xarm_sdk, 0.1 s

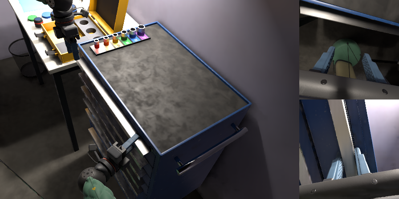R 610 30 916, 87 50 0, 0 0 100, 24. L 467 387 1067, 5 -20 -98, 22 -95 20, 60. Base. Camera 425 -411 1688, 30 59 -75, 93 -35 9
right.set_servo_cartesian([609.6, 29.6, 916.0, 90.0, 0.0, 120.1])
right.set_gripper_position(185)
left.set_servo_cartesian([467.2, 387.1, 1066.5, 168.3, -0.3, 13.1])
left.set_gripper_position(465)
base.move(0.0, 0.0, 0.0)

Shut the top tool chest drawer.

right.set_servo_cartesian([612.5, 30.1, 915.7, 90.1, 0.0, 120.1])
right.set_gripper_position(401)
left.set_servo_cartesian([467.7, 387.1, 1066.2, 168.3, -0.2, 13.1])
base.move(0.1, 0.0, 0.0)
